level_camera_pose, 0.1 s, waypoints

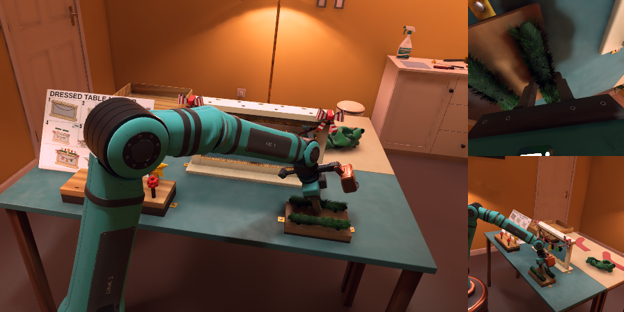R 309 682 903, 39 91 13, 15 -20 97, 36. Base. Camera 739, 3 50 87, 100 -5 0
R577671476539591513515480597036 B500500500

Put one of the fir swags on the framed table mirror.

R574653479539591513514480597026
